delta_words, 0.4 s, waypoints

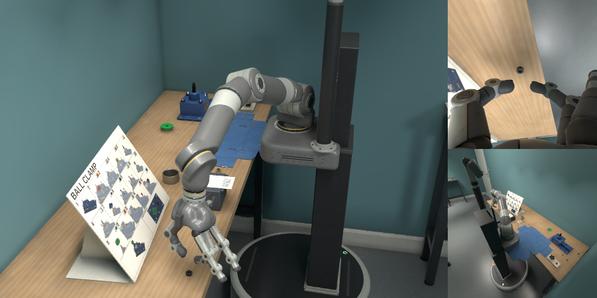R -97 895 1117, -8 99 -11, 82 0 -57, 29, tips 0 -27 158, 30 125 157, 0 25 160, -30 123 159. Base. Camera 953, 0 45 89, 100 1 0

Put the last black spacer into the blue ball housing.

R left 3 down 49 away 1 open 1t500500500i500500500m500500499r500502498
